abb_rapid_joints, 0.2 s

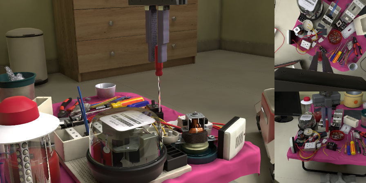R joints -35 92 44 0 44 -32, 602 400 172, 1 0 -100, 92 -39 1, 15. Camera 461 1158 307, 24 -93 -27, -97 -24 -3
MoveAbsJ [-34.6,91.9,43.9,-0.5,44.0,-32.3], vmax, fine, tool0;
g_MoveTo 15.3;

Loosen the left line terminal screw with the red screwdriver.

MoveAbsJ [-34.3,93.3,43.4,1.2,43.5,-51.8], vmax, fine, tool0;
g_MoveTo 6.4;
